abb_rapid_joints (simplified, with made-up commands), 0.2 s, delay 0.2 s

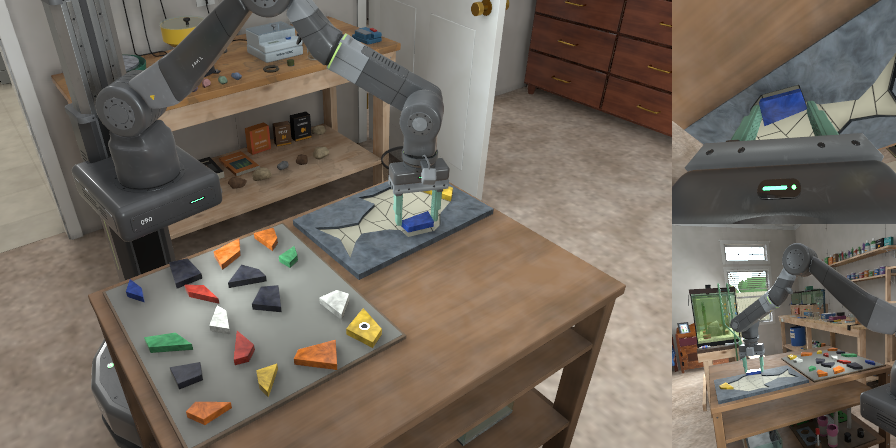R joints -37 60 58 0 62 -112, 614 335 42, 0 0 -100, -51 -86 0, 65. Torso joints 483. Base. Camera 1300 -426 719, -65 52 -56, 64 77 -3
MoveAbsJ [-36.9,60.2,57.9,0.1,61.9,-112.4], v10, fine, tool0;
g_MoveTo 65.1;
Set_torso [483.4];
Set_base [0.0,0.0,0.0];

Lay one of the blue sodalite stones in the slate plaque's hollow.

MoveAbsJ [-36.9,61.0,58.0,0.1,60.9,-112.4], v30, fine, tool0;
g_MoveTo 55.2;
Set_base [0.0,0.1,0.0];
